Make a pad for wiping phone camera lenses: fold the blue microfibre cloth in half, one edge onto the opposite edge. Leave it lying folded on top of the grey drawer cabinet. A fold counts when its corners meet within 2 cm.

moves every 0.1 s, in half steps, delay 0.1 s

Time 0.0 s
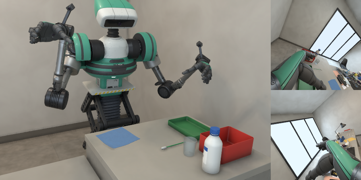C516 R430518472549529418423470443096t515488623i521606624m504606625r487607622l472604602e407595536 L567565543423530443442506581096t515512623i521394624m504394625r487393622l472396602e551611639

hold
Lm500502500
Li498500500m500519499r500511501l500502501
Li496500500m500544485r500542494l502524507
Li495500500m502555462r502564467l506554496
Lm502542456r503552448l507561468
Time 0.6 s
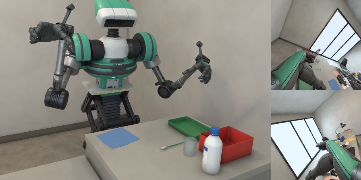C516 R430518472549529418423470443096t515488623i521606624m504606625r487607622l472604602e407595536 L567565543423530443442506581086t515512623i518395624m504427618r487422620l473410608e551611639

Li498500500m502518468l504538454
Ll502512463
Lm500501494l500500483
Lm500500496r500499495
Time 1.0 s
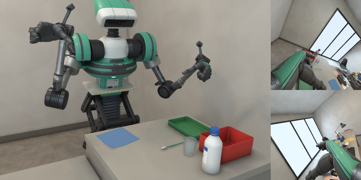C516 R430518472549529418423470443096t515488623i521606624m504606625r487607622l472604602e407595536 L567565543423530443442506581072t515512623i516395624m506456578r490461571l479461563e551611639

Rm500498500 Ll500500498
Ri498500500m500481499r500489501l500498501
Ri496500500m500456485r500458494l502476507
Ri495500500m502445462r502436467l506446496
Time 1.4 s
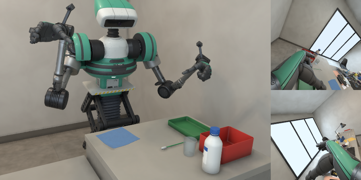C516 R430518472549529418423470443096t515488623i520606624m504595625r487600622l472602603e407595536 L567565543423530443442506581072t515512623i516395624m506456575r490460567l478461560e551611639

Rm502458456r503449447l507439468
Ri498500500m502482468r502476456l504462454
Rl502488463
Rm500499494l500500483
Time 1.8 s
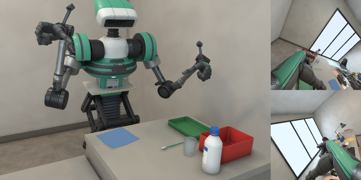C516 R430518472549529418423470443071t515488623i516604624m506544580r490540572l478538570e407595536 L567565543423530443442506581072t515512623i516395624m506456575r490460567l478461560e551611639

Ri500499500m500500496r500501495l501500494
R504502495499496504500t500506501i500494501 L489502494499498496500t500494501i500505501
R513506488497490508500t500511501i500489501m500500498 L473504486502496490500t500489501i500511501
R521516478497482514500t500512501i499485501 L453510477502494484500t500489501i500511501
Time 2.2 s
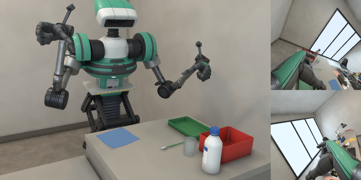C516 R431519471550529419425468442066t515491624i516601625m506544575r490540567l479539560e407596536 L566566542424531442441507581067t515509624i516398625m506456575r490460567l478461560e551611639

R527526472498476518500t500513500i500486500 L438516467503492480500t500487500i500512500
R530538470494472521500t500513500i500487500 L430520459502492477500t500487500i500513500
R533546474494472521500t500513500i500488500 L427524454503492475500t500487500i500513500
R533556480494472521500t500513500i500487500 L429526449503490475500t500487500i500513500
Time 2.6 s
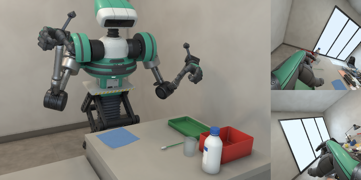C516 R437525466559534427441457432041t515507624i515583625m506544574r490540566l479539559e404599540 L554569535433542439439515578042t515493624i516415625m506456575r490460567l478461560e548613639

R535562487494472521500t500512500i500493500 L432530441501490473500t500488500i500512500e475508474
R534572495494472521500t500509500i500495500 L430532440501492473500t500491500i500505500e469510469
R534578506496470522500t500502500i500495500 L424534445503492475500t500498500i500504500
R533584514496470522500t501515497i502480496m500500498r500500498l500501498 L419536453503490475500t500498500i499502500
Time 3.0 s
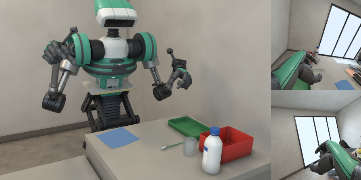C516 R444539464567542438462447424023t515521624i515574625m506544574r490540566l479539559e399605549 L540576523446555436438525574024t515480624i516426625m506456575r490460567l478461560e543615635

R533584521494472521500t500501500i500499500m500500501r500499500l500501500 L416534463503490475500t500497499i500505499m500500499r500500499e474506484
R535586526495472519500t501513497i501489497m500500499r500500499l500500499 L418534474503490475500t501484496i501516496m500500497r500500497l501499498e486504491
R535586532495472519500t499494501i498509502m500500501r500500501l500500501 L421534484503490475500t500497500i500503500m500501500r500500499l501500500e498500493
R536586536496472522500 L425534483501490475500t501489498i501510498m500500499r500500498l500500498e493500489
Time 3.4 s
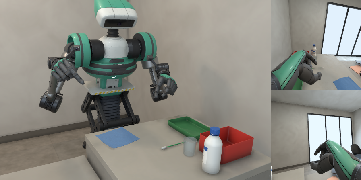C516 R452557469571550450486441421009t516529623i516563624m506544573r490540566l479539559e391609562 L524583516460564434438534571010t516471623i516436623m506456573r490460565l479461559e537616631

R534582540496472522500i499509502l500500501 L429534478501490473500t499508502i499491502m500500502r500500501l500500501e497496478
R532584535496470522500 L433538473503492474500r500500501e503492467
R531586526496470522500 L437540468503492475500e511486457
R529586515494470521500e442460507 L441542468503492475500e513482452
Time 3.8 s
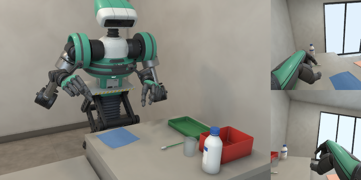C516 R458575477571560463512438423020t515522624i515571626m506544574r490540566l478539559e382607572 L510591511477571433441544567018t515476624i515430625m506457574r490460566l479461559e537615627

R527588508494472521500e445456493 L445542471501490475500e513480447
R524590504496472522500e452454480 L449542475501490475500e499484451
R523590502496472522500e463456472 L453542477503492475500
R519580501495474519500e475464470 L461536479504492478500
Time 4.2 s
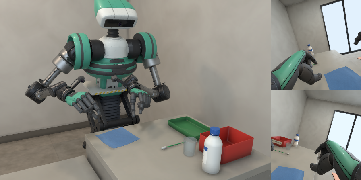C516 R464594480568569474536439430020t515522624i515571626m506544574r490540566l478539559e371599571 L499600505494574433445554564021t515478624i515428625m506456575r490460566l479461560e539612617

R513566500496478516500 L471530485502494482500
R508542503498486510500 L482520491500496487500
R504516501 L492510497
R501502503499498502500
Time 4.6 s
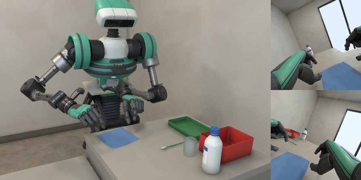C516 R466606480564575481551441437020t515522624i515571626m506544574r490540566l478539559e368594566 L494606502506575434449559562021t515478624i515428625m506456575r490460566l479461560e533612612

hold
hold
R503502503506500507500 L500502500509500505500
R510508508513502516500 L496508499519498511500
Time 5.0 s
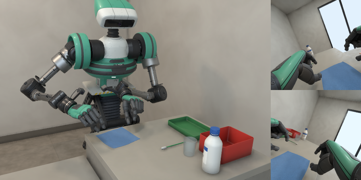C516 R466606480563575482551442437020t515522624i515571626m506544574r490540566l478539559e368594566 L494606503505575434449559563021t515478624i515428625m506456575r490460566l479461560e533612612

R513510511520502522500 L495510496527498514500
R511512510521502525500 L495514496529498515500
R510512508521502525500 L497512497529498515500
R510514508521502525500 L497514497529498515500e491486473
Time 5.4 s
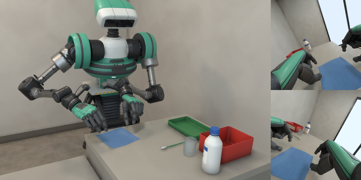C516 R468609483550586492558459430020t515522624i515571626m506544574r490540566l478539559e368591561 L493609502498586449443541571021t515478624i515428625m506456575r490460566l479461560e529611609

R509514505521504525500 L499514497529498515500e504480465
R507516505521502525500 L499514496528498517500e511476464
R506516502523502525500 L499516496528498517500e511474464
R506516500523502523500 L499514496528498517500e513472464
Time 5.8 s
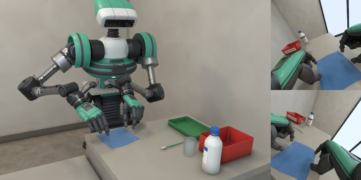C516 R469613484535594504563481424020t515522624i515571626m506544574r490540566l478539559e371589553 L492612502488594467438520576021t515478624i515428625m506456575r490460566l479461560e528608603

R506514500520502522500 L501514498527500514500e511474470
R504512501515502518500 L501512498521500512500e506480477
R502512501509502512500 L501512498514500507500e507486486
R502518501504500506500 L500516500e511492493
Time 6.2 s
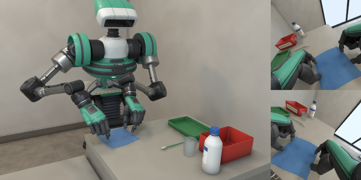C516 R469616485521597516563499422020t515522624i515571626m506544574r490540566l478539559e377588546 L492616502480596483437501578021t515478624i515428625m506456575r490460566l479461560e530603597

R500518500 L502516501e515496499
R500514500 L502514501e515496499
L500508500e511496498
hold
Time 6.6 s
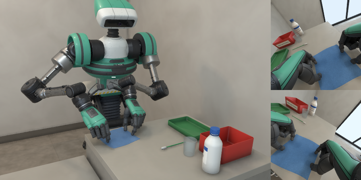C516 R469619485519597517563501422020t515522624i515571626m506544574r490540566l478539559e378589545 L492619502479597484437499578021t515478624i515428625m506456575r490460566l479461560e533601596

L500502500
R500500500
hold
R500504500
R500510500
R500512500
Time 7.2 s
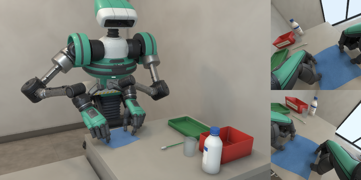C516 R469619485519597517563501422020t515522624i515571626m506544574r490540566l478539559e378589546 L492619502479597484437499578021t515478624i515428625m506456575r490460566l479461560e534601595

Lt501499500
R499510502502500501500
Ri499501500 Li499501501
Ri499500500 Li499500501
Rt500505500i499495500 L500504500t500495500i500505500
